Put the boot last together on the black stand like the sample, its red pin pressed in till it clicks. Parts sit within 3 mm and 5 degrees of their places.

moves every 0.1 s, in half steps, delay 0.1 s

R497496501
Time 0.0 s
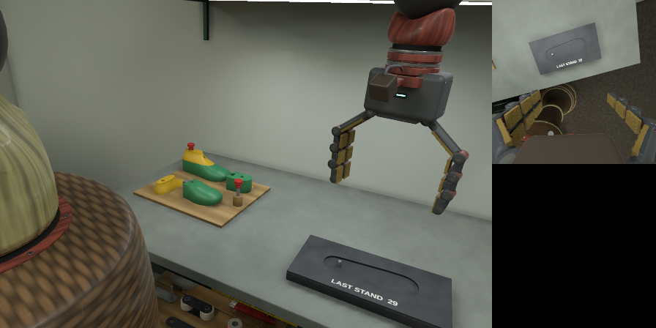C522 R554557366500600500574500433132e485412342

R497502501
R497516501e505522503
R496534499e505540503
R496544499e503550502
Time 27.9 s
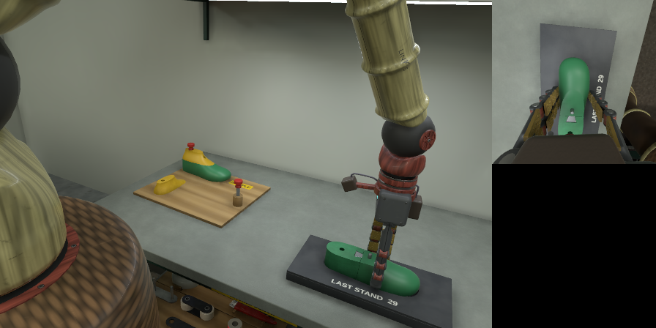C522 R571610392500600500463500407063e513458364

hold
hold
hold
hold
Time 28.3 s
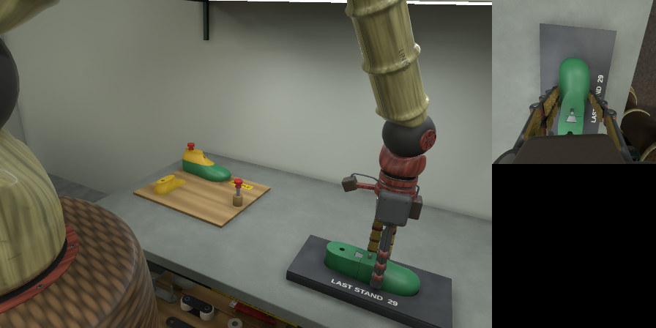C522 R571610392500600500463500407068e513458364

hold
hold
hold
R497494501
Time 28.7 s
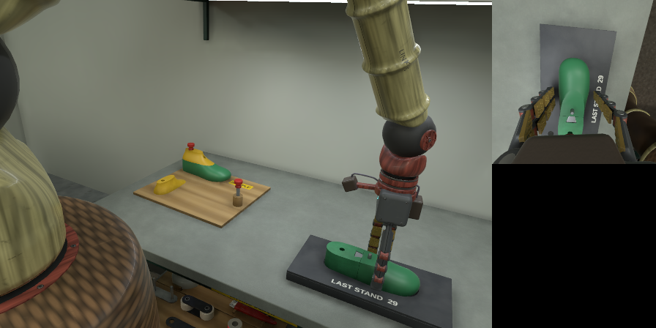C522 R571610392500600500463500407085e513458364

R497488501
R492474504
R481448514500496500500
R464428529500490500500
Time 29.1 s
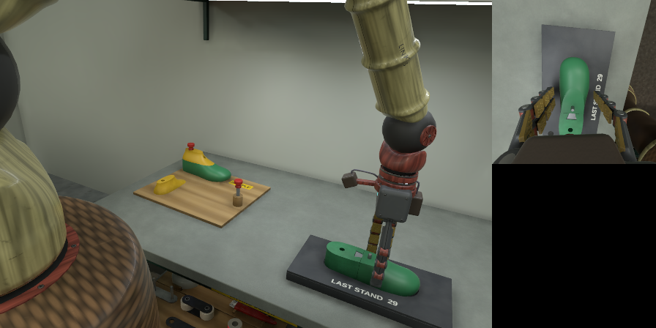C522 R570606393500600500464500407085e510455363

R440424549500482500500
R417438565500478500500
R404462578500474500500
R398484583502470501500
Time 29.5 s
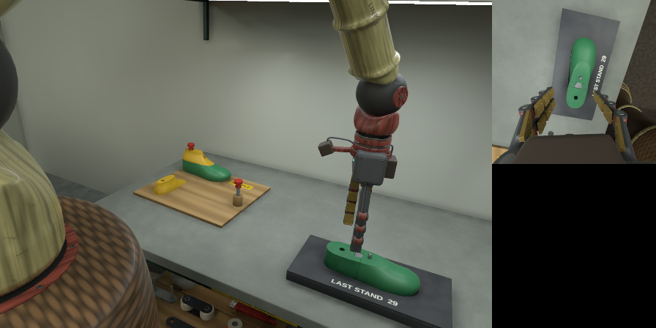C522 R556593405501600500477500403085e498444368

R397496585501468503500
R397498585501470503500
R397498585500470500500
R395498584502470501500
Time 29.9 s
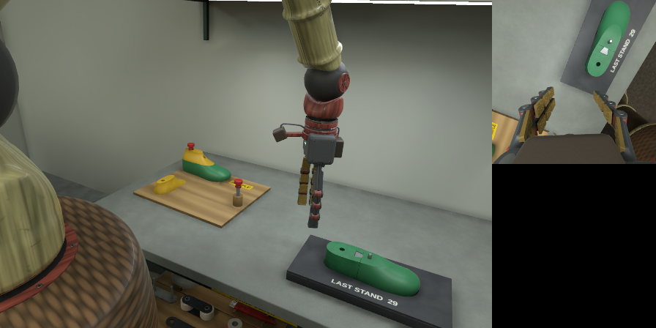C522 R535593422501600499499499400085e487442377

R397496585502470501500
R398498583501470503500
R398498583501470503500
R398498583502470501500
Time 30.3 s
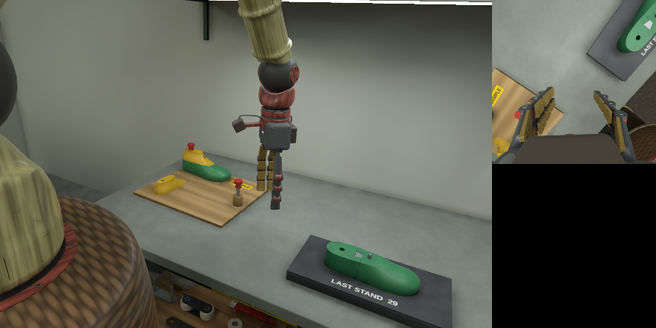C522 R514593440500600499520499402085e476442387

R400498584502470501500
R398498583502470501500
R400498584503470502500
R400498584503470502485
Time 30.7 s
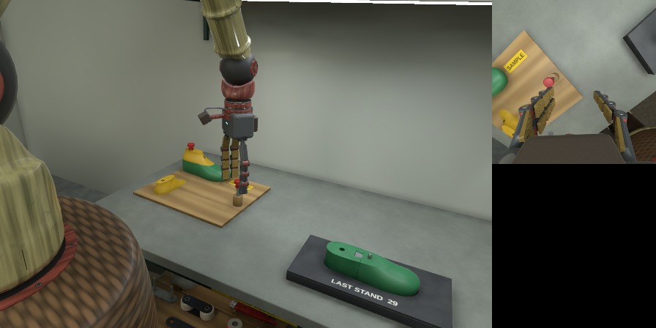C522 R493593457501600499540499408085e465443396

R398498583501470503500
R398496583501470503500
R400498584502470501500
R400500584503470502500
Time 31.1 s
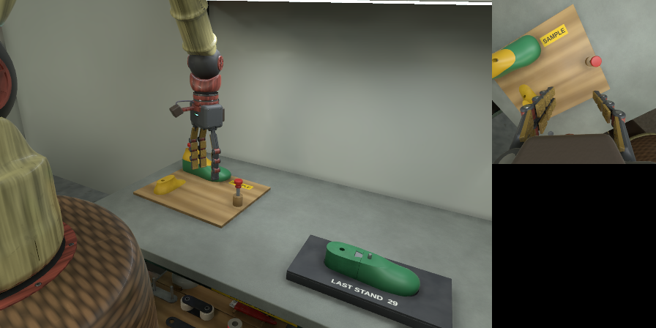C522 R473593474501600499558499419075e454447404

R399504581502470501500
R406512579502472501500
R419530566502476501500
R438540549503482502500
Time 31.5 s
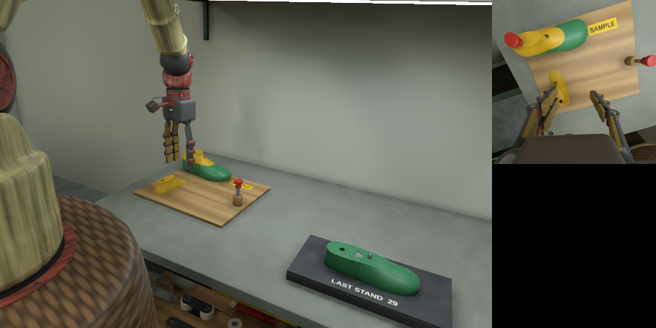C522 R455596489501600499572499430070e446453411

R462534527503488502500
R485518512502494501500
R497506501
hold
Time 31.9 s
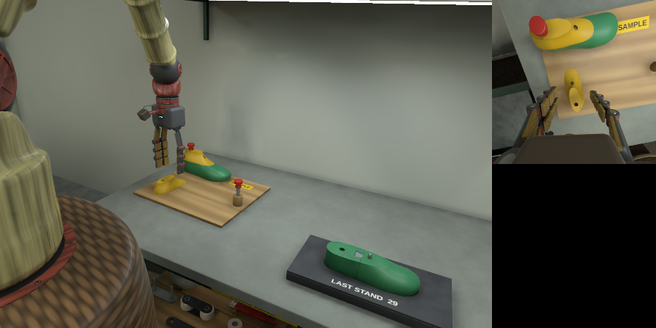C522 R448602495500600500577499436070e441461417

R499498497
hold
hold
hold
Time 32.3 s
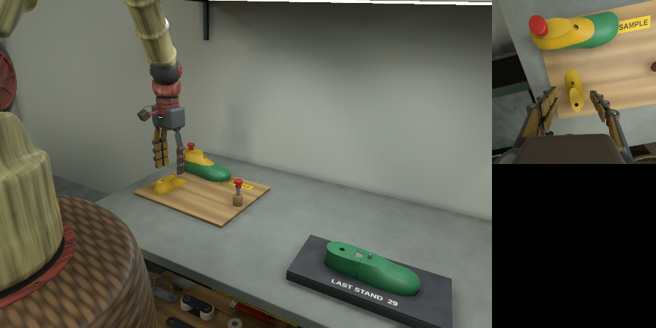C522 R448602495500600500577500436070e441461417

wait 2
R501494496
R503494495
R503496495
hold
R501496496
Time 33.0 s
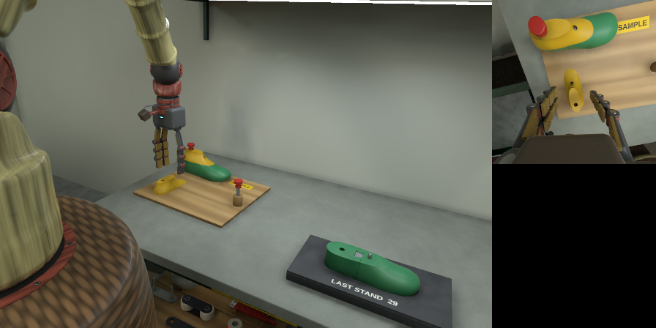C522 R449602494500600500577500436070e442461417

hold
hold
R499500497
R498508496
R498522496
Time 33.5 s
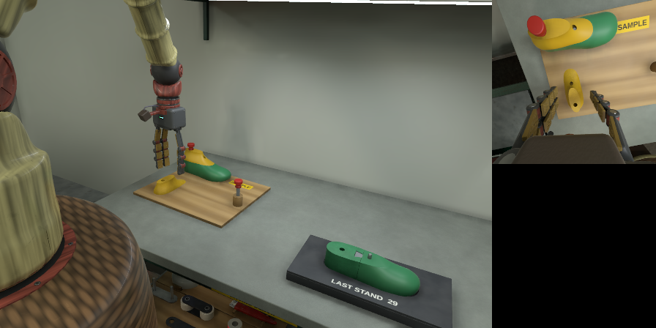C522 R449603494500600500577500436070e442461418

R496534495502500501500
R498542496
R499540494500500500467
R501528496
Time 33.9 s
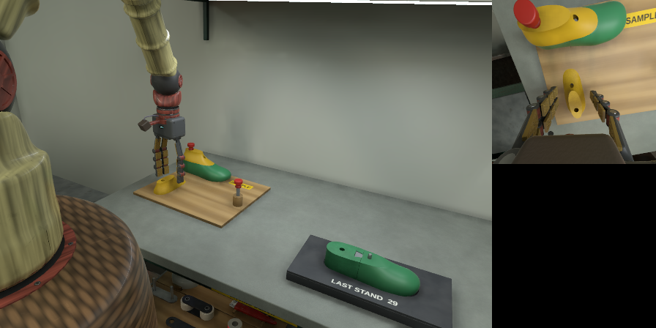C522 R448612494500600500577500436070e442467420

R501512498
hold
R499498497
R499496497
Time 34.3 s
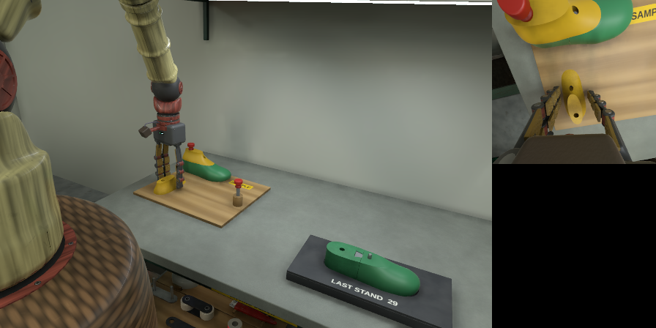C522 R448614494500600500577500436051e442468421

hold
hold
R501488496
R504476493502502501492
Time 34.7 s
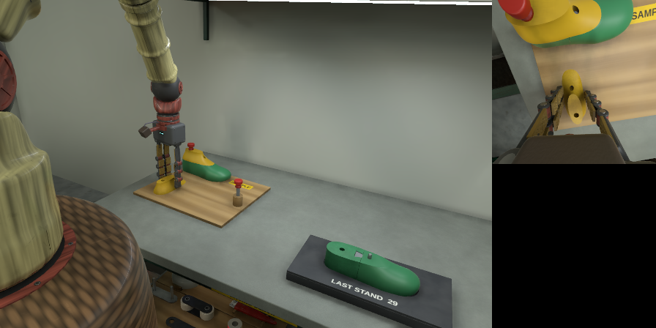C522 R448613494500600500577500436045e442468421

R515448486502506501500
R532422471500512500500
R558404450500522500500
R580406428498530499500
